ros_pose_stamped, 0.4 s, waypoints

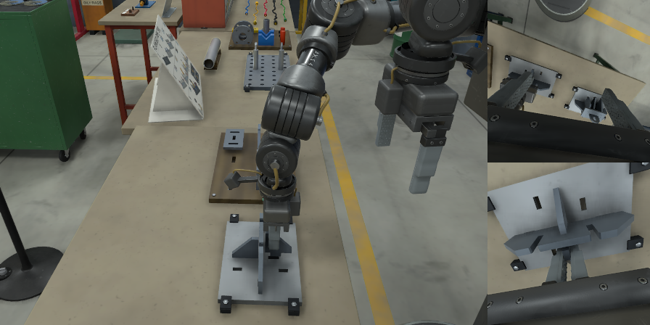R 568 1 900, 1 0 -100, -14 -99 0, 8. L 422 142 1172, 0 0 -100, 0 100 0, 110. Camera 684 610 1482, -8 -84 -54, -100 9 0
right_pose: {position: {x: 0.5678, y: 0.0006, z: 0.8997}, orientation: {x: -0.998, y: 0.069, z: -0.003, w: 0.001}}
right_gripper: {position: 0.0078}
left_pose: {position: {x: 0.4221, y: 0.1418, z: 1.1721}, orientation: {x: 0.000, y: -1.000, z: 0.000, w: 0.000}}
left_gripper: {position: 0.1100}

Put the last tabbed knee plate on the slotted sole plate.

right_pose: {position: {x: 0.5711, y: -0.0004, z: 0.8929}, orientation: {x: -0.998, y: 0.068, z: -0.003, w: 0.000}}
right_gripper: {position: 0.0000}
left_pose: {position: {x: 0.4221, y: 0.1418, z: 1.1721}, orientation: {x: 0.001, y: -1.000, z: 0.000, w: 0.000}}
